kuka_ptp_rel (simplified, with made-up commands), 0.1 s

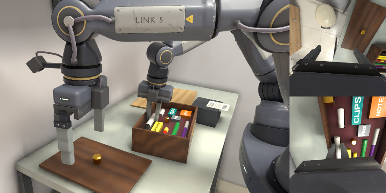R joints -32 48 -1 78 -22 65 134, 503 23 76, 5 -4 -100, -100 4 -5, 18. L joints 4 36 -12 54 -13 86 -13, 562 379 177, 0 0 -100, 0 -100 0, 110. Torso joints 369. Base. Camera 361 717 416, 23 -91 -35, -96 -26 5

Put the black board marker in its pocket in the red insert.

R: PTP_REL {A1 0.28, A2 -0.01, A3 0.11, A4 0.15, A5 0.13, A6 -0.51, A7 -0.16}
R: GRIP(15.2)
